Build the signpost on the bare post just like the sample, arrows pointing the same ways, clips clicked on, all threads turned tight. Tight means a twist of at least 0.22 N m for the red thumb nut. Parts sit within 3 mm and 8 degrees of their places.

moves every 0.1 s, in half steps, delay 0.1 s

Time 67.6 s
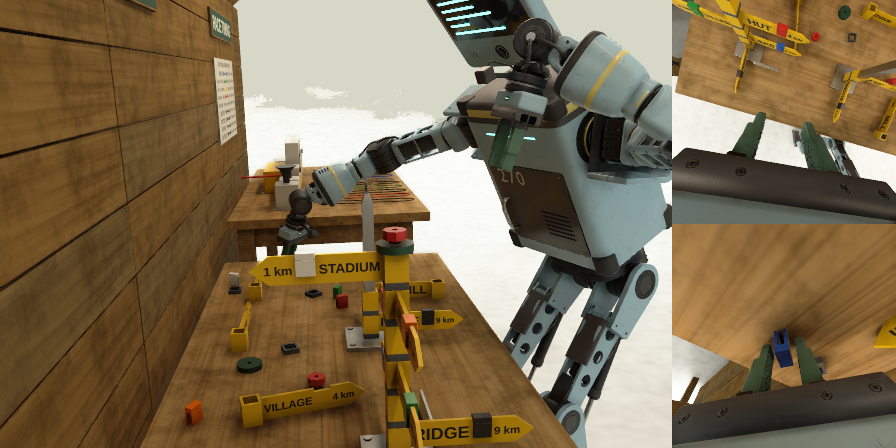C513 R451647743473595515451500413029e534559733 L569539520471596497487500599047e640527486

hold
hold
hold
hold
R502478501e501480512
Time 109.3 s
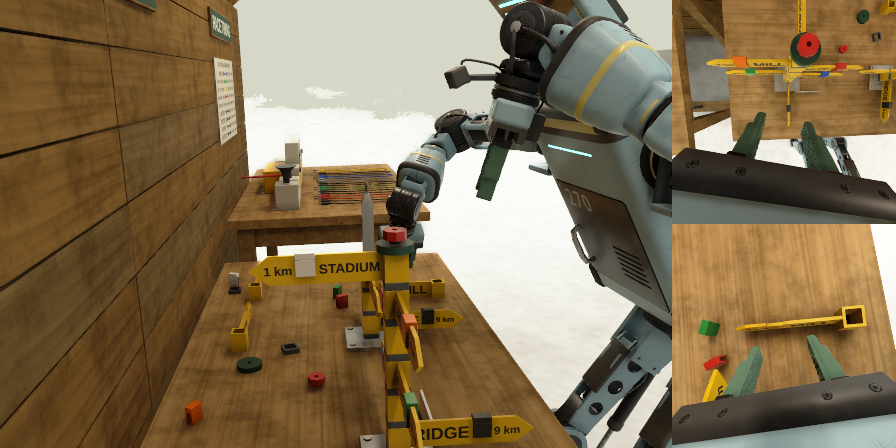C513 R533625652494588547599500512058e577537678 L548539462471596506519500598047e605527408

B501464512
B501464512
B500463512
B501462513
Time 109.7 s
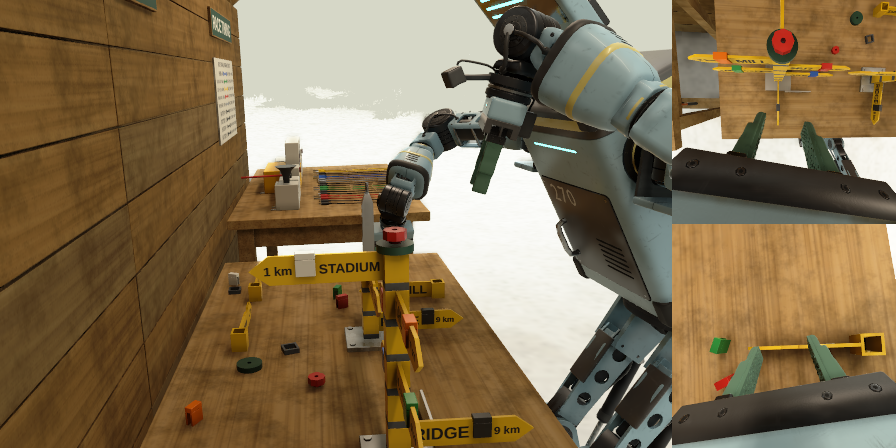C513 R527625663492588546599500516058e570537691 L549539474471596505515500599047e608527422

B501462513
B501461513
B501460513
B501459514
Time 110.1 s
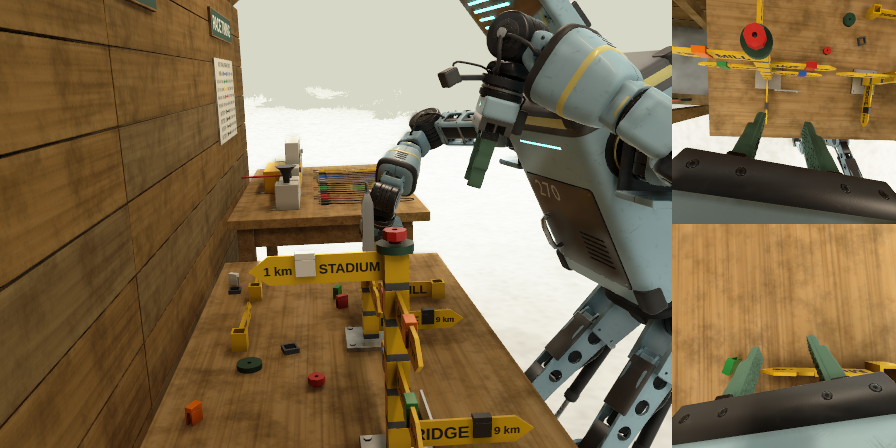C513 R521625675491588546598500520058e562537705 L550539487471596504511500599047e611527437

B501459514
B501459514
B501460513
B501459513
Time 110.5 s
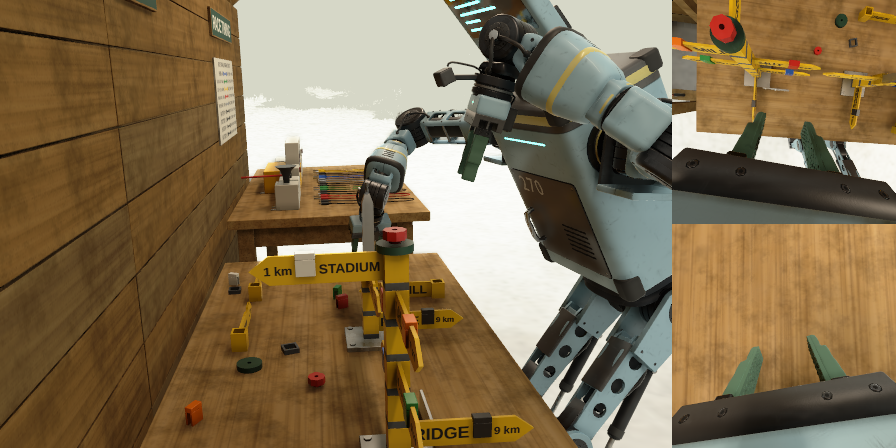C513 R513625687489588546597500524058e553537719 L550539501471596502507500600047e613527453

R500500500 B501459513
B501460513
B501460514
B501460514
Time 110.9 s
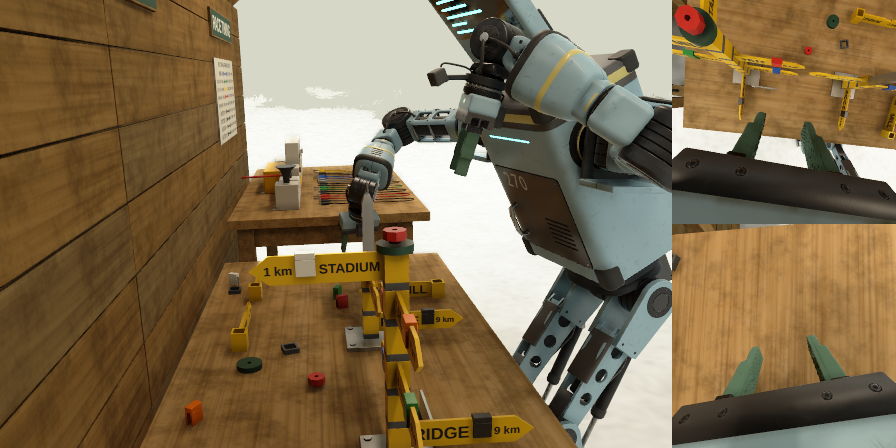C513 R505625699487588545596500528058e544537732 L549539514471596501503500600047e614527470

B501461513
B501462512
B501462512
B501463512
